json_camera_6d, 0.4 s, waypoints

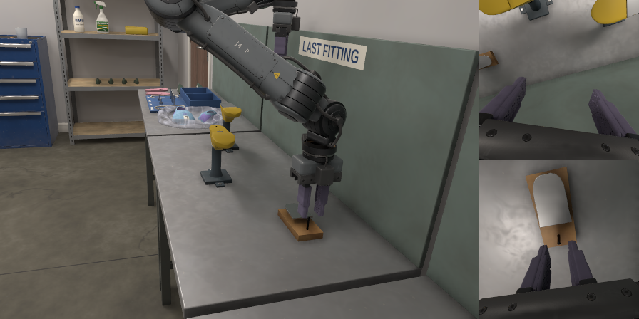R 155 108 811, -5 93 36, 96 -6 28, 28. L 116 -288 1069, -5 93 36, 17 -35 92, 94. Base. Camera 1243, 5 -93 -36
{"right": {"position": [0.155, 0.108, 0.811], "rotation": [-0.281, -0.357, 0.891, 0.959, -0.060, 0.278], "gripper": 0.028}, "left": {"position": [0.116, -0.288, 1.069], "rotation": [-0.984, -0.106, 0.145, 0.173, -0.346, 0.922], "gripper": 0.094}, "base": [0.000, 0.000, 0.000]}

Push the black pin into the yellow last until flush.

{"right": {"position": [0.154, 0.127, 0.818], "rotation": [-0.281, -0.357, 0.891, 0.959, -0.060, 0.279], "gripper": 0.028}, "left": {"position": [0.116, -0.288, 1.068], "rotation": [-0.984, -0.106, 0.145, 0.173, -0.347, 0.922], "gripper": 0.094}, "base": [0.000, 0.000, 0.000]}
